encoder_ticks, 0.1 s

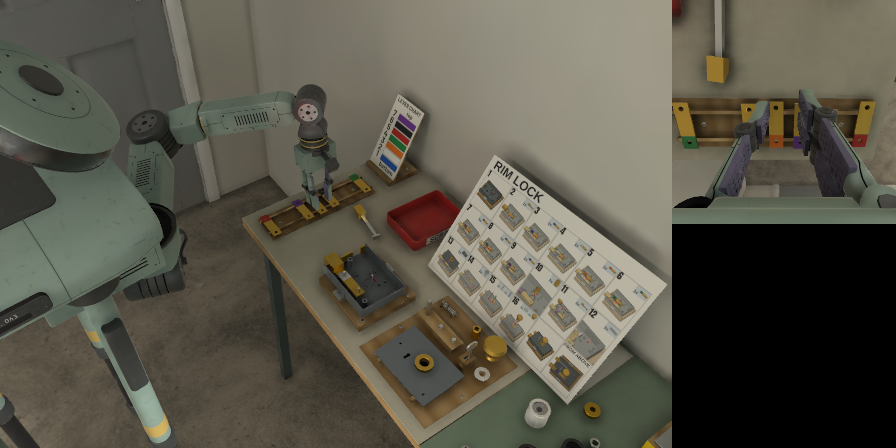R joints -66 94 77 108 76 97 51, 676 66 78, -3 -13 -99, -99 10 1, 30. Torso joints 545. Base. Camera 21 -814 1106, 43 55 -72, 77 -63 -1
1296,3116,2921,3280,2908,3154,2634,30,545,0,0,2048

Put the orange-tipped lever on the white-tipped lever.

1282,3106,2934,3245,2931,3155,2688,30,545,0,0,2048
